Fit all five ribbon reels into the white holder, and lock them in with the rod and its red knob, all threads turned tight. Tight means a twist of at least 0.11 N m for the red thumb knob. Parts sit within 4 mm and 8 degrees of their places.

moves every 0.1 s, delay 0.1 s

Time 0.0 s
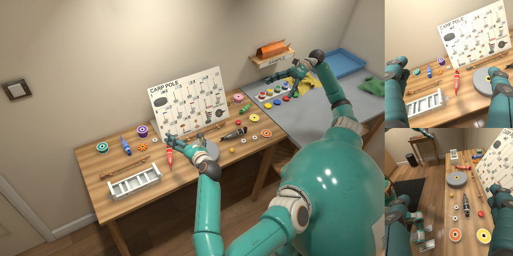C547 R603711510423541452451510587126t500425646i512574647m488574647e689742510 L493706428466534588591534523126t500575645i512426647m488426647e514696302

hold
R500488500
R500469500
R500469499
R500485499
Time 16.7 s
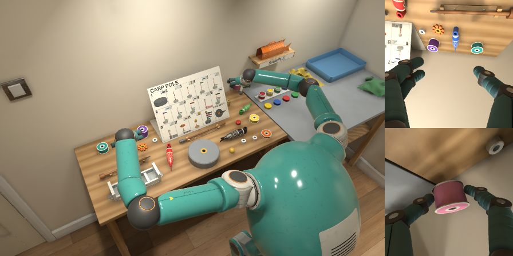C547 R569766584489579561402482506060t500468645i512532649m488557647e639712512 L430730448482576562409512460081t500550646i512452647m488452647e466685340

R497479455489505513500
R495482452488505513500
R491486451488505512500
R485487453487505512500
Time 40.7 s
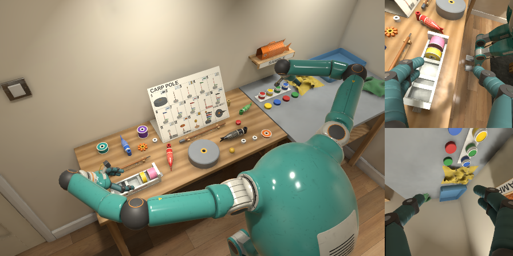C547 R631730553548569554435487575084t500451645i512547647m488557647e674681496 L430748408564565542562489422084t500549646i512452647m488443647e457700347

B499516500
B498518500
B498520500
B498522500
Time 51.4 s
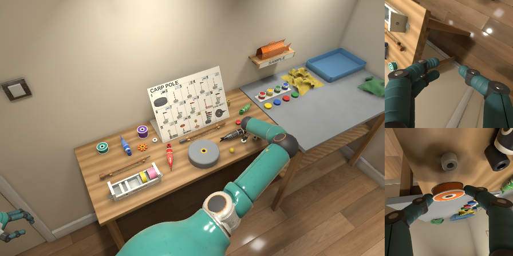C547 R590774499545574550437487576061t500466646i512532649m488557647e581693407 L345752362538585536452551429031t500525645i512477646m488477647e345697270

R455489478494502507500 L509501511505515510500
R453491478494502507500 L509501511504514510500
R454491479494502508500 L509501510504514510500
R455492479494502508500 L509501510504515510500
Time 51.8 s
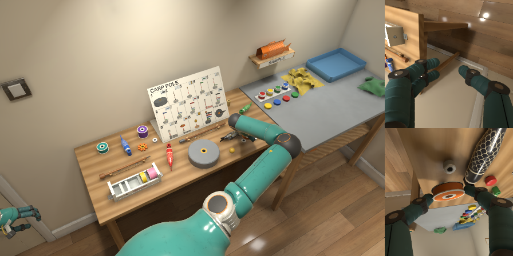C547 R567768488537583542441487580061t500466646i512532649m488557647e583690404 L349753367532588534428546448031t500525645i512477646m488477647e343702273

R454493478494502507500 L510502510504515510500
R453494479494502507500 L509502510503515509500
R453494479494502507500 L509501511503515509500
R454495479494502507500e489495509 L509501511503515509500
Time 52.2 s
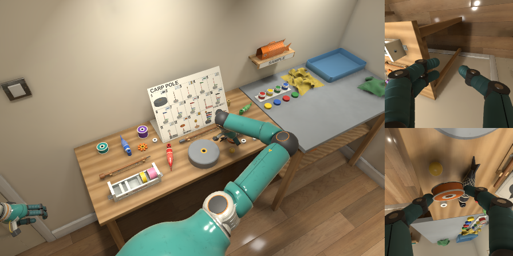C547 R547765478529590533445487582061t500466646i512532649m488557647e581690406 L353754371527591532412537469031t500525645i512477646m488477647e342707278

R454495479494502508500e488497511 L509501510503515509500
R453494479494502508500e488498511 L509501510503516509500
R454496477494502507500e486498512 L510501511503516509500
R454495479494502507500 L510501511502515509500
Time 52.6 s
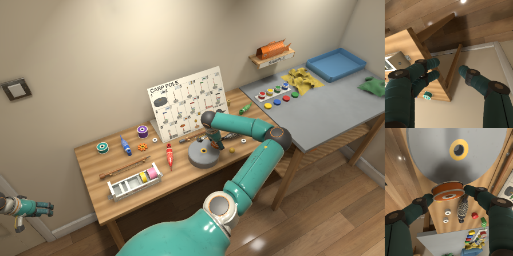C547 R527763468519595524449489585061t500466646i512532649m488557647e576689411 L357754376521593531403525493031t500525645i512477646m488477647e340712284

R454496478494502507500 L509501510502515509500
R454496479494502508500 L509501510501516509500
R454496479494502508500 L509502510501516509500
R453496478494502507500 L509501511501516509500
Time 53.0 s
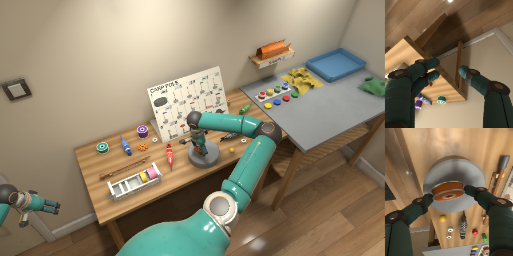C547 R506761458510598515453491588061t500466646i512532649m488557647e568688417 L361755381515595528402511516031t500525645i512477646m488477647e340715291

R454496478495502507500e477497513 L509501510501516509500
R454496478495502508500e476497512 L510501510501516508500
R454496478494502508500e477497511 L510501510500516508500
R454497479494502508500 L509502510500516508500
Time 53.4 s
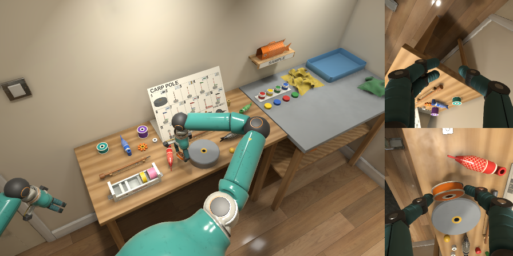C547 R486759448500600507456493590061t500466646i512532649m488557647e559687422 L365756385510596526408498540031t500525645i512477646m488477647e340718299

R453496479494502508500 L509501511500516508500
R454497479494502507500 L509502510499516508500
R454497479495502507500 L509501511499516509500
R454497478495502508500e471501508 L509501511499516508500
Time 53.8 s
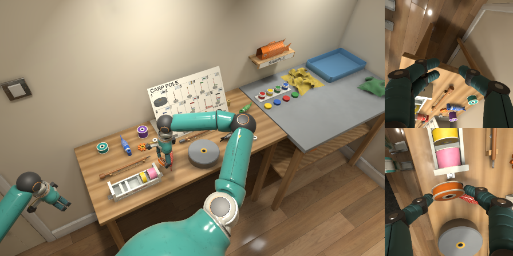C547 R465758439489599498460497591061t500466646i512532649m488557647e547688427 L369756389504597524422488561031t500525645i512477646m488477647e341719307

R454497478494502508500e470501507 L509501510499516508500
R454497478494502508500e470502506 L509501510499516508500
R454497478495502508500 L509501510498516507500
R456498480495502507500 L508502509498514506500
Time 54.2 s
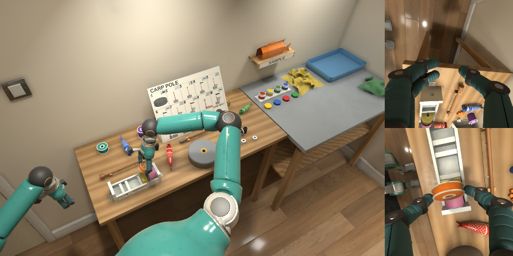C547 R445757428478597491463500593061t500466646i512532649m488557647e534689431 L372757394497598522441481578031t500525645i512477646m488477647e343720315

R459499481495502507500 L506501507499510505500
R465502483496502506500 L503500504499505503500
R471504486496501505500 L501500501500502501500
R481507492497501504500e488506501
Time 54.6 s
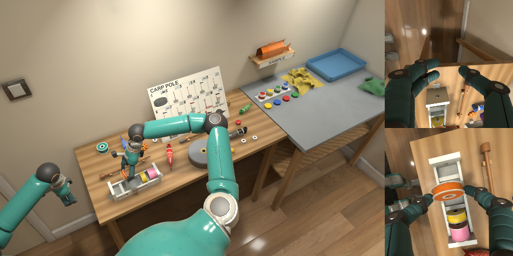C547 R428757420469594485465504594061t500466646i512532649m488557647e522692432 L374757396494598520452479585031t500525645i512477646m488477647e345720320

R489510495498501503500e493503500
R496507498e497502500
Re499500500
hold
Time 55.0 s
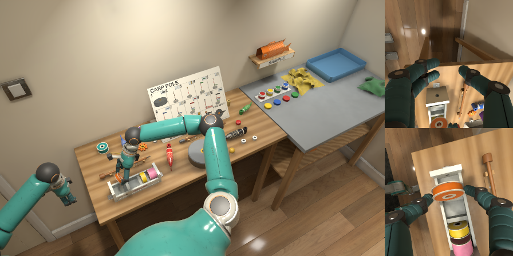C547 R424759418466592483466505594061t500466646i512532649m488557647e518693432 L374757396494598521453479585031t500525645i512477646m488477647e345719320

R500499500
hold
hold
R500501500
R500501500
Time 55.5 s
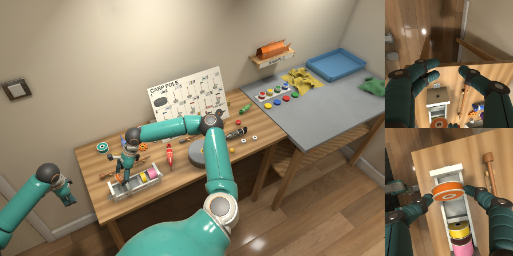C547 R424760418466592483466505594061t500466646i512532649m488557647e518694432 L374757396494598521452479585031t500525645i512477646m488477647e345720320

hold
hold
R501507500501501501500
R501514501502502502500
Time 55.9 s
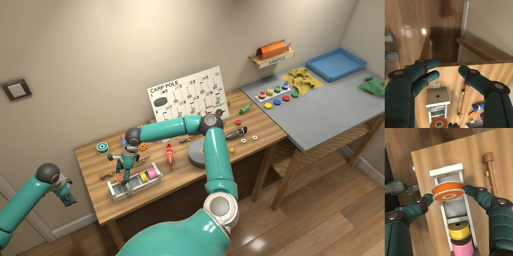C547 R424760418466592483466505594061t500466646i512532649m488557647e518694432 L374757396494598521452479585031t500525645i512477646m488477647e345720320

R500520501
R500523501
R499522500
R499516500
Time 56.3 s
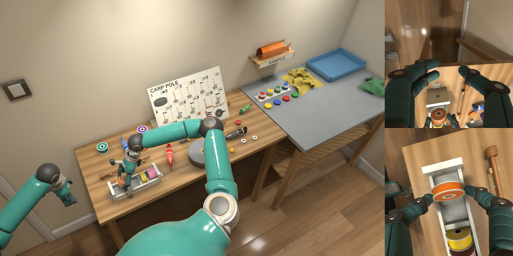C547 R424769419464592485467503594061t500466646i512532649m488557647e518698433 L374757396494598521452479585031t500525645i512477646m488477647e345720320

R498508499
R497503498500500501500
R498501499498500503500
R501501501497500506500
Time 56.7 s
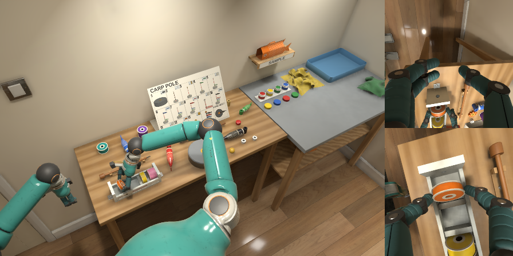C547 R423772418463592484467503594061t500466646i512532649m488557647e517700433 L374757396494598521452479585031t500525645i512477646m488477647e345720320

R504503503495500510500
R506504503492500513500
R506504503491500514500
R506504503492499514500
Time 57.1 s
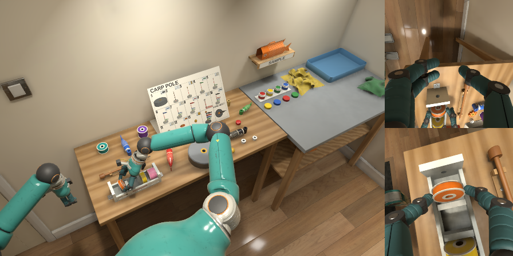C547 R424773419449583476467507594061t500466646i512532649m488557647e525705434 L374757396494598521452479585031t500525645i512477646m488477647e345720320

R505506503494499512500
R504508503496500508500
R502508502498500504500e506507499
R501507501
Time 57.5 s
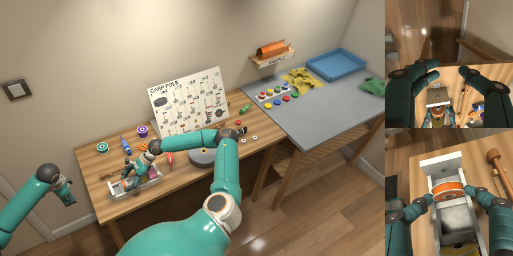C547 R426776420438572470465509593061t500466646i512532649m488557647e535714433 L375757396494598521452479585031t500525645i512477646m488477647e345720320

R500504500
hold
hold
Rt500481500i500519500
Rt500472499i500521500
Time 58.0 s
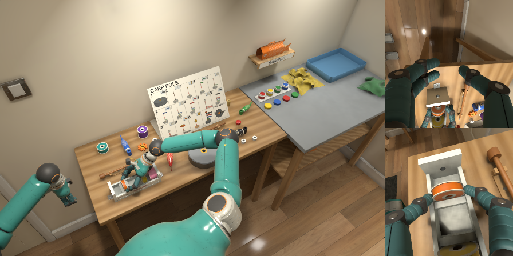C547 R426777420437572470465509593061t500466646i512531649m488557647e535714433 L375757396494598521452479585031t500525645i512477646m488477647e345720320

Rt500472498
Rt500491498i500516498
Rt500506500i500502498
R500500500t500511501i500497499
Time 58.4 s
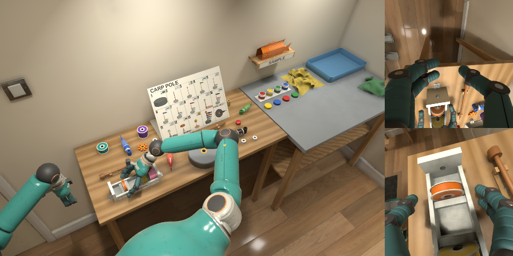C547 R426777420438572469465509593097t500440645i512550649m488557647e535715433 L374757396494598521452479585031t500525645i512477646m488477647e345720320

Rt500508501i500494499
Rt500505500
Rt500502500
hold
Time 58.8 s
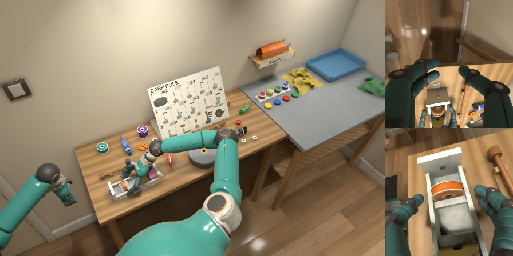C547 R426777420438572469465509593085t500451645i512548647m488557647e535715433 L374757396494598521452479585031t500525645i512477646m488477647e345720320

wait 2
R501491500
R502482502
R502473504504498499500
R502469505508494497500
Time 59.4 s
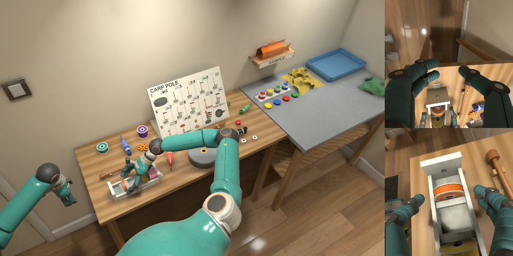C547 R426773420438572469465509593085t500451645i512548647m488557647e536713433 L374757396494598521452479585031t500525645i512477646m488477647e345720320

R499469506511491496500
R497473509513490496500
R494477511514489496500e483480501
R491480513515489495500e480480500 Le500497500
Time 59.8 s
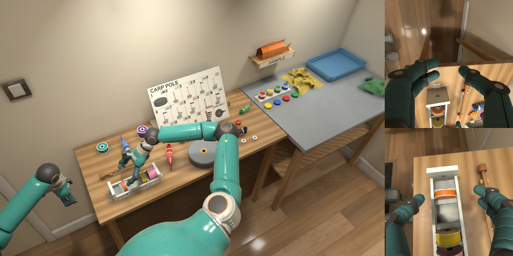C547 R426761423444579474454497589085t500451645i512548647m488557647e533704433 L374757396494598521452479585031t500525645i512477646m488477647e345720320

R489483515515489495500
R487485517515489496500
R486492517515489495500
R484492518515489495500
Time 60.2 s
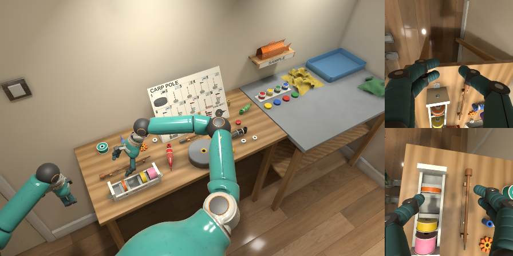C547 R422754430454587485439481577085t500451645i512548647m488557647e524698433 L375757396494598521452479585031t500525645i512477646m488477647e345719320

R483495519515490495500
R483497519515490496500
R483498519515489496500
R483499519515489495500e475492494
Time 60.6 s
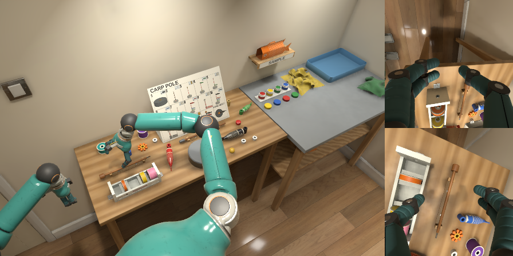C547 R416752438461592496428472563085t500451645i512548647m488557647e512695432 L374757396494598521452479585031t500525645i512477646m488477647e345719320

R483501519515489495500
R483501519515489496500
R484503519515490496500 L500500500
R484504519516490496500
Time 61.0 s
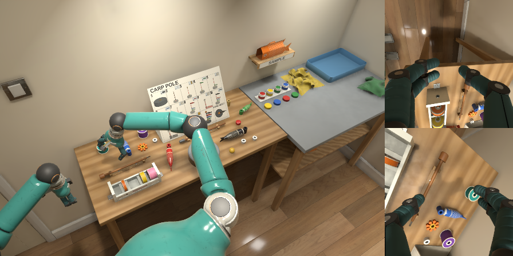C547 R408752447467594513415465540085t500451645i512548647m488557647e502693430 L374757396494598521452479585031t500525645i512477646m488477647e345719320

R484506518516489496500
R483506518515489496500
R484507518515489495500
R485508518515489495500
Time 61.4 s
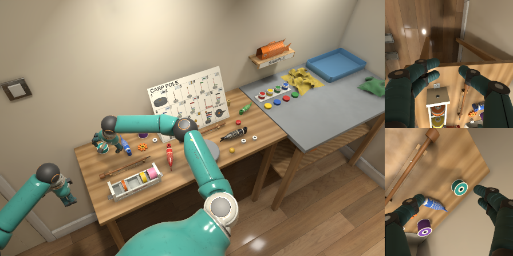C547 R402754455469591527409464520085t500451645i512548647m488557647e492694427 L374757396494598521452479585031t500525645i512477646m488477647e345719320

R485510518515489496500e483505493
R485512517515490496500e484505492
R486512516515490496500
R487514516515489496500
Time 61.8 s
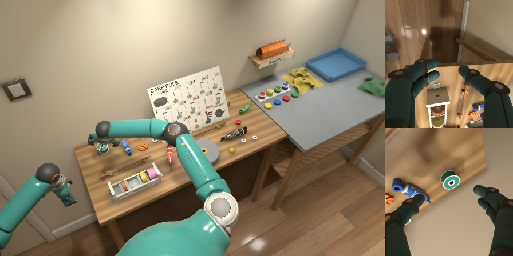C547 R395757463470586541405468496085t500451645i512548647m488557647e484697423 L374757396494598521452479585031t500525645i512477646m488477647e345719320

R488517515515489495500
R489519514515489495500
R491522512514490496500
R494523510513492497500
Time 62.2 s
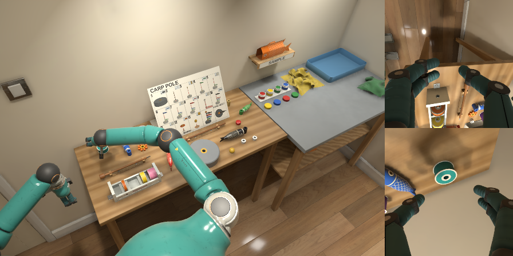C547 R388765470467576556406480472085t500451645i512548647m488557647e479702420 L374757396494598521452479585031t500525645i512477646m488477647e345719320

R496521506508494498500
R497515503504497499500
R499509501
hold
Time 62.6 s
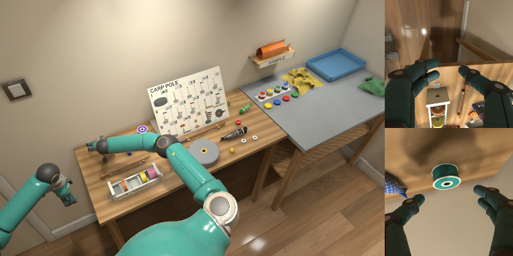C547 R386773474464569562409488461085t500451645i512548647m488557647e476708419 L374757396494598521452479585031t500525645i512477646m488477647e345719320

hold
hold
R500507505500500501500
R499514510
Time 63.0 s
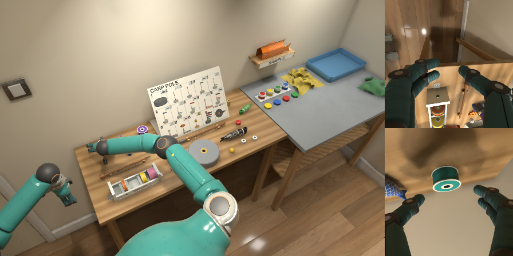C547 R386774474464569563409487461085t500451645i512548647m488557647e476709419 L374757396494598521452479585031t500525645i512477646m488477647e345719320

R499518508
R499516505
R500514502
R500510501
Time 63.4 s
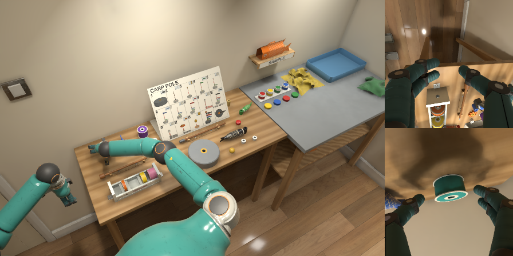C547 R386781477463569562409487461085t500451645i512548647m488557647e474715417 L374757396494598521452479585031t500525645i512477646m488477647e345719320

R500506500
hold
Rt500501500
Rt500503500
Rt500498500i500492500
R500500500t500498500i500483500
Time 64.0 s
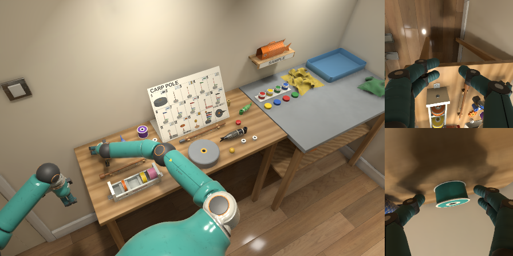C547 R386783477463569563409487461083t500452645i512547647m488557647e474717417 L374757396494598521452479585031t500525645i512477646m488477647e345719320

Rt500517500i500483500
Rt500521499i500485500
Ri500487500
Ri500487499
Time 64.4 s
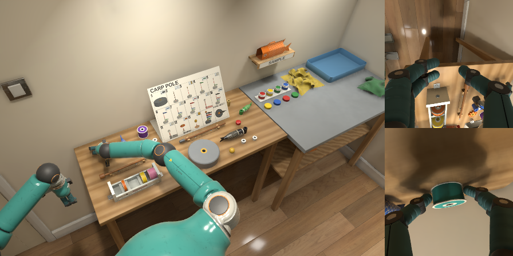C547 R386783477463569563409487461062t500465646i512531647m488557647e474717417 L374757396494598521452479585031t500525645i512477646m488477647e345719320

Ri500484498
hold
Ri500486498
Rt500508499
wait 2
R500492500499501500500e500492501
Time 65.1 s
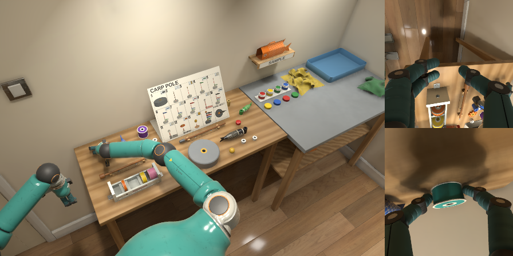C547 R386783477463569562409487461062t500465646i512530649m488557647e474717417 L374757396494598521452479585031t500525645i512477646m488477647e345719320

R501483499497502501500e502485504
R502477495492505502500e504482505
R504477490487509503500e505483504
R506479486485511504500e507483505
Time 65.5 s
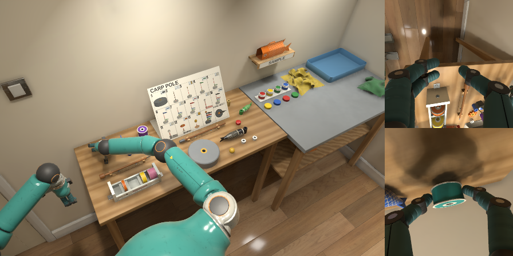C547 R386777476465572560408483465062t500464646i512529649m488557647e475712418 L374757396494598521452479585031t500525645i512477646m488477647e345720320

R508482484485511504500
R509485482485511504500
R509487481485511505500
R510490481485510505500
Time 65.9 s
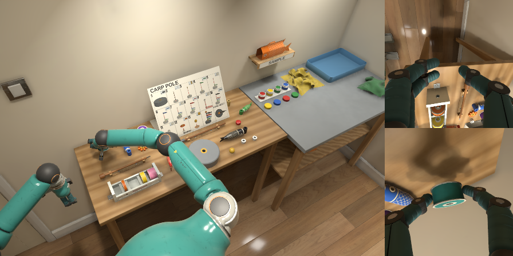C547 R390769469469582548405472486062t500464646i512529649m488557647e478705421 L374757396494598521452479585031t500525645i512477646m488477647e344720320

R510490481485510504500
R510491481484511504500
R510492480485511504500
R511493480485511504500
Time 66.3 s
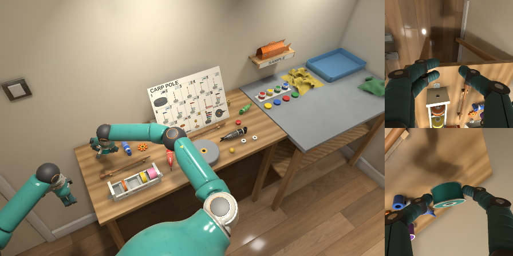C547 R394765461470589534407465509062t500464646i512529649m488557647e484702424 L374757396494598521452479585031t500525645i512477646m488477647e344720320

R511493480485511504500e515493506
R511494480484511504500
R511494479484511504500
R512496479485510504500
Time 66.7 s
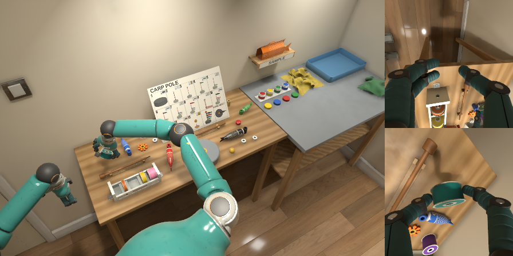C547 R399762451468593518412464533062t500464646i512529649m488557647e491700427 L374757396494598521452479585031t500525645i512477646m488477647e345719320

R511495480485510505500
R511495480485511505500
R511495480485511504500
R512496479485511504500
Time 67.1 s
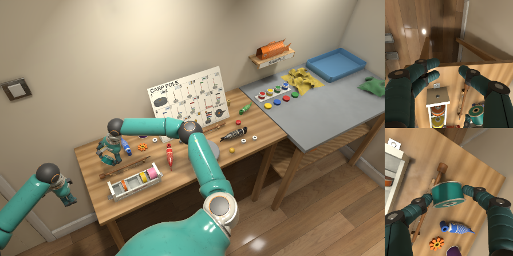C547 R404760442464593502422468554062t500464646i512529649m488557647e499700430 L374757396494598521452479585031t500525645i512477646m488477647e345719320

R512496479484511504500e522501505
R512496480484510504500
R511497480485510504500
R511497479485511504500
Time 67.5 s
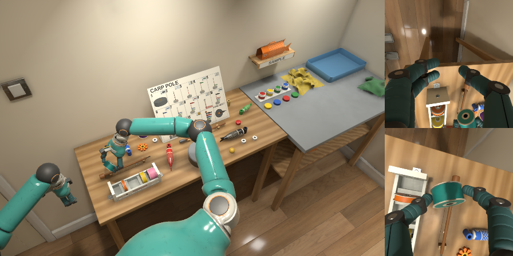C547 R409758433457590487434479572062t500464646i512529649m488557647e509701432 L374757396494598521452479585031t500525645i512477646m488477647e345719320

R512496479485511504500
R512497479485511505500
R512498479485511505500
R511501480485510504500
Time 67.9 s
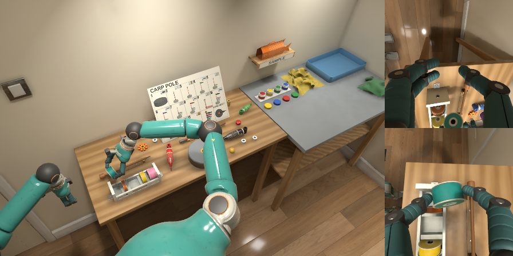C547 R413757424450584477446491584062t500464646i512529649m488557647e519704434 L374757396494598521452479585031t500525645i512477646m488477647e345719320

R510503482486510504500
R507508488489507503500e515507500
R503511495493504502500
R500508499496502501500
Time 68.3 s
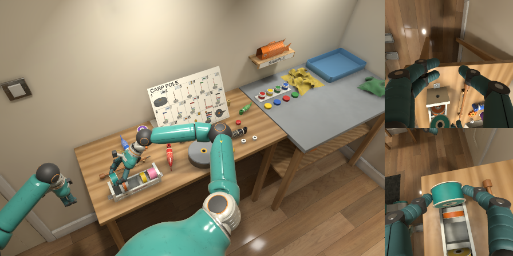C547 R418758416440574468461508592062t500464646i512529649m488557647e528707434 L375757396494598521452479585031t500525645i512477646m488477647e345720320

R500502500
hold
hold
R499506502501502500500
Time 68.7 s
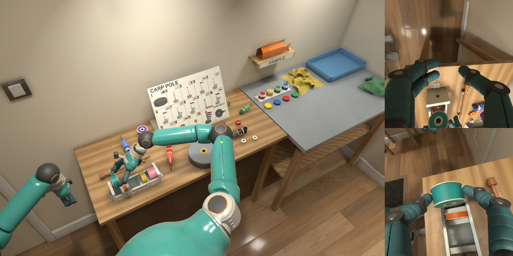C547 R418760415439572467463511592062t500464646i512529649m488557647e529709434 L374757396494598521452479585031t500525645i512477646m488477647e344720320

R499513503502504499500
R499520501
R498523500
R497519499
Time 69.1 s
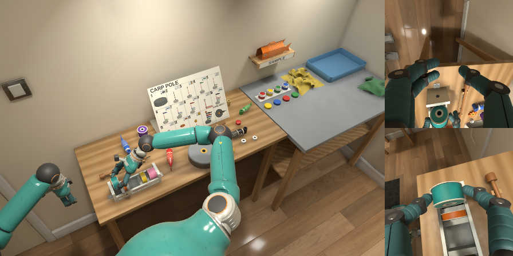C547 R417766416439573470466510594062t500464646i512529649m488557647e528710434 L374757396494598521452479585031t500525645i512477646m488477647e344720320

R496512498
R497507499
R500506500
R500506499
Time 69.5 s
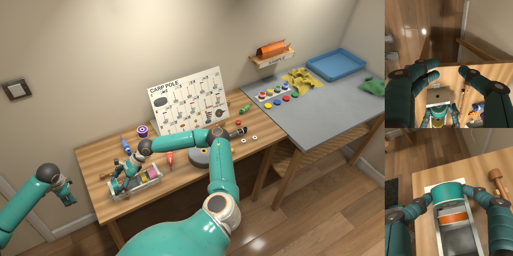C547 R416771415439573470466509594062t500464646i512529649m488557647e526714434 L374757396494598521452479585031t500525645i512477646m488477647e344720320

R500507500
R501508500
R501508501
R501507501
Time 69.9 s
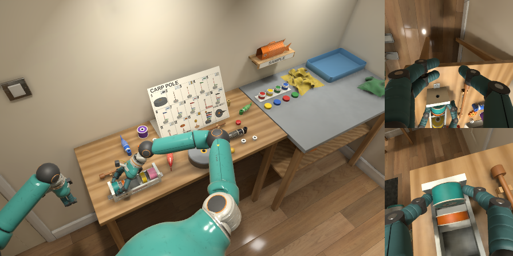C547 R417774415439573470466510593062t500464646i512529649m488557647e526716434 L374757396494598521452479585031t500525645i512477646m488477647e344720320

R500507500
R500505500
hold
hold
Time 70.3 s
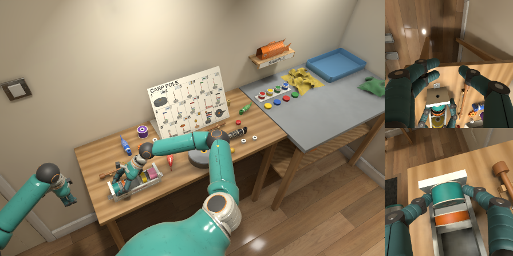C547 R417776415438573470466510593062t500464646i512529649m488557647e526717434 L374757396494598521452479585031t500525645i512477646m488477647e344720320

Rt500482499i500518500
Rt500472498i500521501
Rt500472497i500521500
Rt500493499i500513498
Rt500508501i500502498
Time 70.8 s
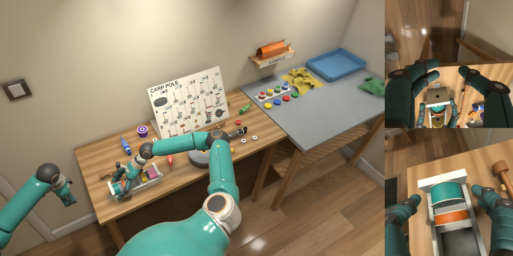C547 R417777416439573470466510593095t500441645i512547650m488557647e526717434 L374757396494598521452479585031t500525645i512477646m488477647e344720320

Rt500512502i500498498
Rt500509501
Ri500498499
hold
